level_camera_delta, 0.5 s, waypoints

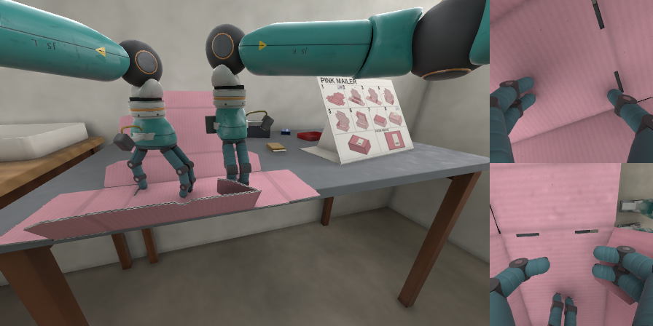R -26 166 338, 1 100 0, 25 0 -97, 47, tips 0 -33 130, 12 32 130, -12 31 131. L -178 184 345, 1 100 0, -97 1 22, 90, tips 0 54 145, 12 -53 146, -12 -53 146. Base. Camera 203, 0 36 93, 100 0 0

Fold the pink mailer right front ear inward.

R548464522500500500501t500500500i500500501m500501500 L500514498500500501485t500495501i500500501m500502501 B500500500
